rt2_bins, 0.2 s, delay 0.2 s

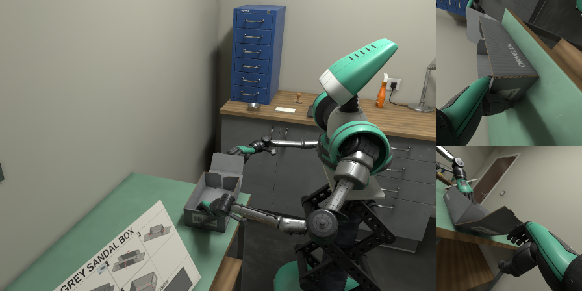R 477 -230 61, 55 44 -71, 55 45 70, 52, tips 15 13 124, 21 80 125, 4 80 125, -12 81 121, -27 83 110. L 585 213 25, 58 2 -81, 3 100 4, 5, tips 13 -48 124, 21 -67 125, 4 -69 124, -13 -70 122, -27 -68 109. Base. Camera 438 1374 926, 7 -90 -43, -100 -8 2

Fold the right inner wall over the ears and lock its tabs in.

0 130 142 128 130 124 124 115 128 128 128 128 128 128 128 128 128 128 128 128 128 128 128 128 128 128 128 128 128 255 128 128 128 128 128 128 128 128 128 128 128 128 128 128 128 128 128 128
